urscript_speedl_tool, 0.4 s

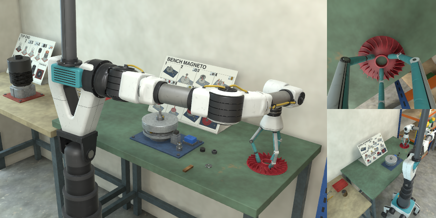R 411 776 1358, 0 100 0, 93 0 -36, 47, tips 0 -30 199, 26 15 200, -26 15 200. Base. Camera 791, 0 38 92, 100 -1 0

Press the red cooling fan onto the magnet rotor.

speedl(in_tool([0.000, 0.000, 0.000, 0.00, 0.00, 0.00]), a=5)
rq_move(218)
set_thumb([0.000, 0.031, -0.008])
set_index([-0.039, -0.022, -0.013])
set_middle([0.040, -0.024, -0.013])
set_base([0.000, 0.000, 0.000])
